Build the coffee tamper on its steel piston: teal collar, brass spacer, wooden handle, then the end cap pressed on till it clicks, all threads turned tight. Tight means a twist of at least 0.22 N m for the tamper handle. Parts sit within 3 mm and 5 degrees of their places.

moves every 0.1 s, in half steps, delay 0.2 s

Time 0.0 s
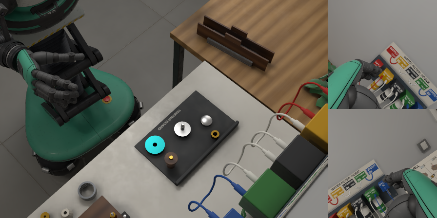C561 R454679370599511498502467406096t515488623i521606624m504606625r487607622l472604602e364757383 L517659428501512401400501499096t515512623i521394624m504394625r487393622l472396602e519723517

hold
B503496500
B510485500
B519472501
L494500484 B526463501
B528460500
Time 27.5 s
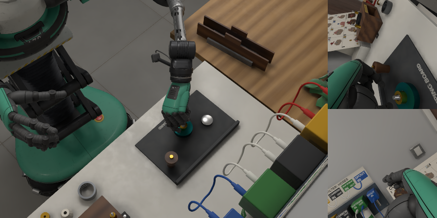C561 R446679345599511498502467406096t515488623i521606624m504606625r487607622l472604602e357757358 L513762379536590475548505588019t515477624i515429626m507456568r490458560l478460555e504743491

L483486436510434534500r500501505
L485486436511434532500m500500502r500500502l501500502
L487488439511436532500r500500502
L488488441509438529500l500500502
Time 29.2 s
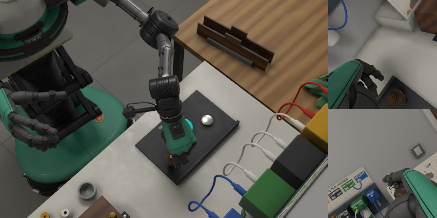C561 R446679345599511498502467406096t515488623i521606624m504606625r487607622l472604602e357757358 L506757356498600507462493592070t515502625i520403627m503430619r490459566l478461559e498743452

Lt500504499m502484500
hold
hold
hold
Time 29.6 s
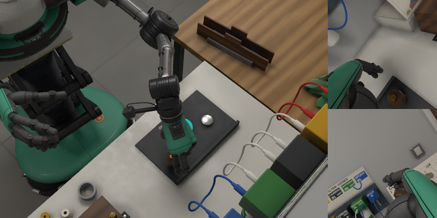C561 R446679345599511498502467406096t515488623i521606624m504606625r487607622l472604602e357757358 L506757356498600507462493592096t515512623i524394624m506395626r490459566l478461559e498743452

hold
L500516502t500491501i500508501m501504499
L498532501t500485501i500513501m501510499
L497540503t500485501i500514501m500511500
L497536503t500488500i500512500m500513500
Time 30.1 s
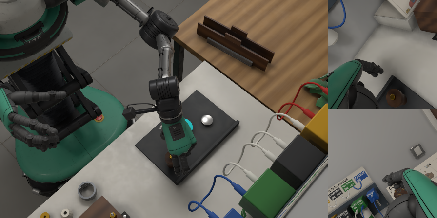C561 R446679345599511498502467406096t515488623i521606624m504606625r487607622l472604602e357757358 L506760356498600507462493592088t515503624i524403625m507399625r490459566l478461559e497744453

L497530503t500494500i500512500m500512500
L498520501t500493500i500504500m500512500
L500510502t500495500i500504500m500505500
L500502500t500499500i500501500m499500500e505496503
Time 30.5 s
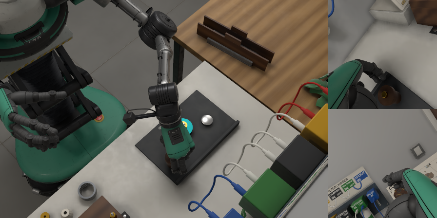C561 R446679345599511498502467406096t515488623i521606624m504606625r487607622l472604602e357757358 L505767356497600507462493592061t515491624i524417626m506415625r490459566l478461559e497747455

Lt500495500i500504500m500501500r500500499
Lt500499500i500501500m500502500
Lt500495500i500503500m500504500
Li500504500m500504500
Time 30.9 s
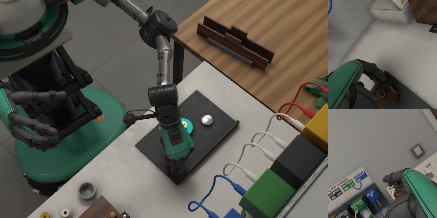C561 R446679345599511498502467406096t515488623i521606624m504606625r487607622l472604602e357757357 L505767356498600507462493592054t515487624i524419626m506417625r490459566l478461559e497747456

Lt500492500i500510500m500509500
Lt500489500i500512500m500512500
Lt500489500i500506500m500512500
Lt500497500i500506500m500505500
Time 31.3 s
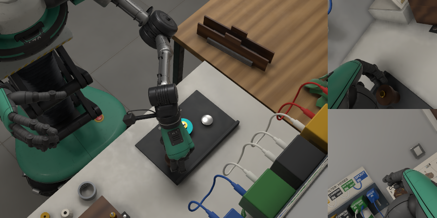C561 R446679345599511498502467406096t515488623i521606624m504606625r487607622l472604602e357757357 L505767356498600507462493592036t515479624i524429626m506427625r490460566l478461559e497747456

Lt500496499i499505499m500502499
Lt501485496i499510497m500507497r500500498l501500498
Lt503473492i498513496m500511496r500500497
Lt503471491i498514496m500512496r500500497l501500497
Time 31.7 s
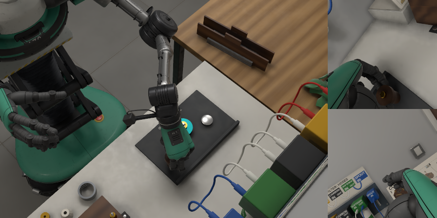C561 R446679345599511498502467406096t515488623i521606624m504606625r487607622l472604602e357757358 L505767356498600507462493592032t515478625i524432626m506431625r490460565l479461559e497747456

L500496500t503471490i498516495m499513495r500500497
L500474500t503472491r500500497l500500498
L500448502500496500500m500514495r500500497l500500498
L502430509500484500500r500500497l500500498
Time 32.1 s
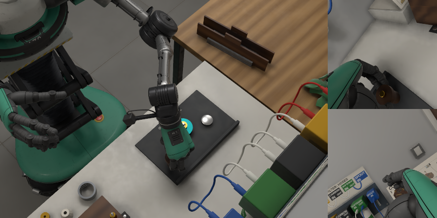C561 R446679345599511498502467406096t515488623i521606624m504606625r487607622l472604602e357757357 L505765356498600507462493592030t515476624i524432625m505431625r490460561l479461556e497746455

L506426518500470500500
L513446530500452500500i497516496r500499498l500499498
L514474541500434500500
L517490546500426500500
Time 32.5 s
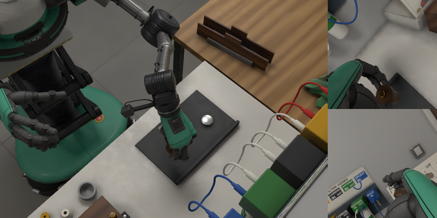C561 R446679345599511498502467406096t515488623i521606624m504606625r487607622l472604602e357757358 L507752360496600506443493582030t515476624i524432625m507431625r491460558l479460553e499742453

L517496546500426498500m499513495r499499498l500499499
L516500543502428499500t503473492i498515496
L512500540502432499500t503474492m499512496r499499499l500499499e516470504
L512498540500432500500t503475492m500512496r500498499e553406526
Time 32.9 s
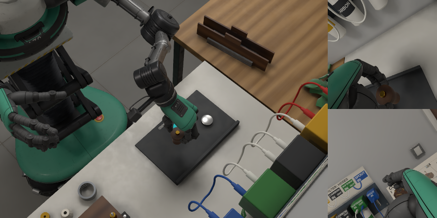C561 R446679345599511498502467406096t515488623i521606624m504606625r487607622l472604602e357757358 L510750370494600502409493541030t515476624i524432626m506431625r490458556l478459552e498743453

L519498546500428500500i498514496e563364535
L525504556502422500500t503476493e546366528
L524504558502422500500m500511496e526384521
L524510553501442502500e514422524
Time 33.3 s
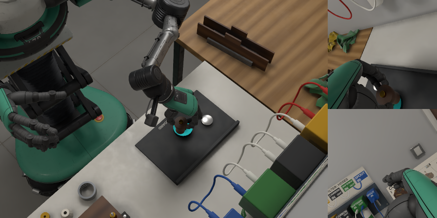C561 R446679345599511498502467406096t515488623i521606624m504606625r487607622l472604602e357757358 L513751379494600499401494490030t515476624i524432626m506431625r490457556l478458551e509720458

L519516548500468502500e511460532
L512518534e508484527
L505508514502496500500
hold
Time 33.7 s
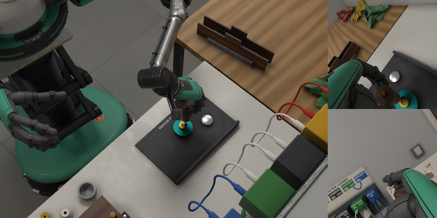C561 R446679345599511498502467406096t515488623i521606624m504606625r487607622l472604602e357757358 L517754388494600497408493462030t515476624i524432626m506431625r490457556l478458551e511709464

hold
L494500490
L490502483e496492484
L489502479e495486480
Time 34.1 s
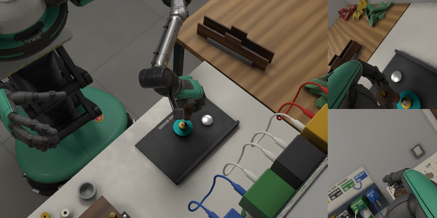C561 R446679345599511498502467406096t515488623i521606624m504606625r487607622l472604602e357757358 L517754388494600498408493462030t515476624i524432626m506431625r490457556l478458551e511709463

L490502481e494486482
L493504488e496490491
L497506495e499490498
L498510500e500492500
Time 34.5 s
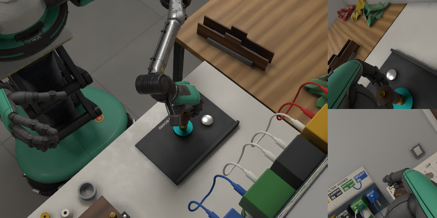C561 R446679345599511498502467406096t515488623i521606624m504606625r487607622l472604602e357756358 L515755384494600498408493462030t515476624i524432626m506431625r490457556l478458551e510706459

L500508500e500494500
Le500496502
L500500500
hold
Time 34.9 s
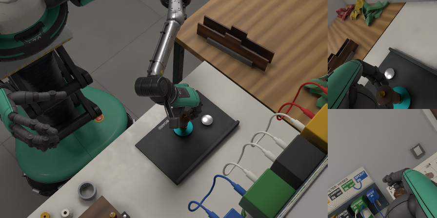C561 R446679345599511498502467406096t515488623i521606624m504606625r487607622l472604602e357757358 L515757384494600498408493462030t515476624i524432626m506431625r490457556l478458551e510705459

hold
L500506500
L500510500498504500500e501488504
L500508500500520500500e503480513
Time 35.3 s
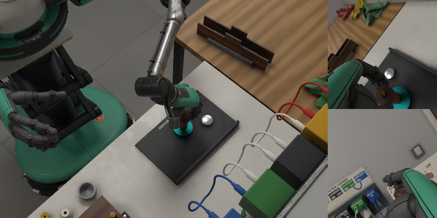C561 R446679345599511498502467406096t515488623i521606624m504606625r487607622l472604602e357757358 L515758384494600498408493462030t515476624i524432626m506431625r490457556l478458551e509705459

L500508500500540500500e508488527
L500508498500564502500e512496549
L500508498501584502500
L499508498501598502500t503474492m500512496
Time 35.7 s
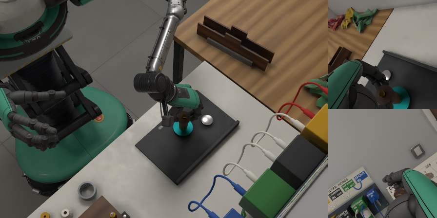C561 R446679345599511498502467406096t515488623i521606624m504606625r487607622l472604602e357757358 L515758384493600499401493489030t515476624i524432626m506431625r490457556l478458551e511702465

L498508500500606502500
L498508500500610502500t504473492i498515496
L498508500500612500500
L498508501500608500500
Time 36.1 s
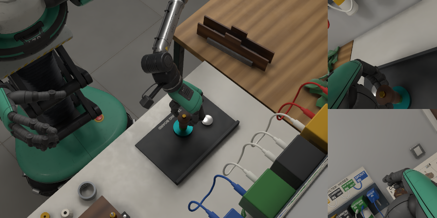C561 R446679345599511498502467406096t515488623i521606624m504606625r487607622l472604602e357757358 L515758384494600505420492560030t515477624i524432626m506431625r490457556l478458551e513704481

L498508501500602502500e498508541
L498510501500600502500e499506520
L498508501500600502500t502474492m499511496e500510500
L499508504501602502500e502514478
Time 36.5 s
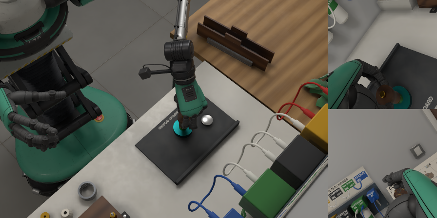C561 R446679345599511498502467406096t515488623i521606624m504606625r487607622l472604602e357757357 L514758384500600507484493598030t516477624i524432626m506432625r490457556l478458551e513706489

L499510504501604502500e502516459
L499510504500606502500e502518443
L499508504501610502500e498516425
L499508504502612500500e494512412
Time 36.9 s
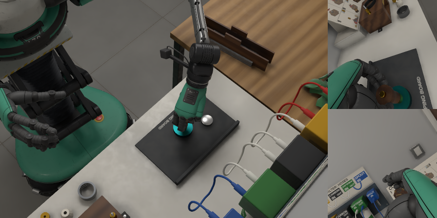C561 R446679345599511498502467406096t515488623i521606624m504606625r487607622l472604602e357756358 L514758384505600506556493582030t516477624i524432626m505432625r490457556l478458551e513709481

L501508504502612500500e487508406
L501508504502610500500e480496402
L501508502502610500500e473492402
L501506502502610500500e468492407
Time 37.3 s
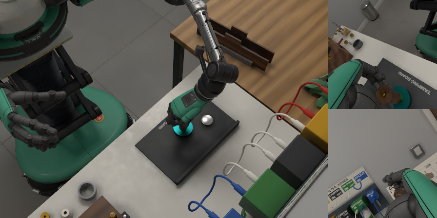C561 R446679345599511498502467406096t515488623i521606624m504606625r487607622l472604602e357757358 L514758384507600500599493515030t515477624i524432626m505432625r490457556l478458551e511709462

L501506502502612499500
L503506503502608499500e467484434
L502506500502600499500e472466449
L502506500502586499500e479464468
